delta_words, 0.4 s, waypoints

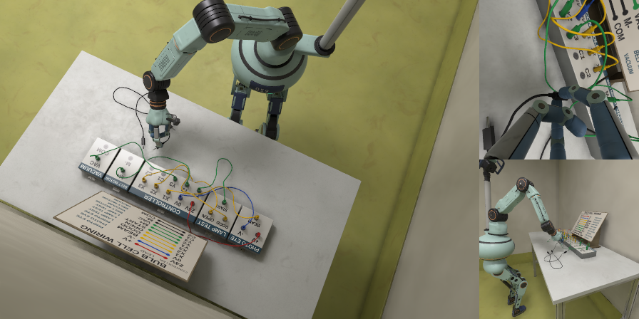R -141 1457 514, 4 71 -71, -93 -23 -28, 17, tips 0 27 99, 10 2 142, -12 2 142. Base. Camera 1531, 11 95 30, 99 -11 0

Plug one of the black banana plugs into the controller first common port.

R right 5 up 8 near 8 tipnear 2 cw 13 tipright 12 close 14t500501500i487498493m513498493
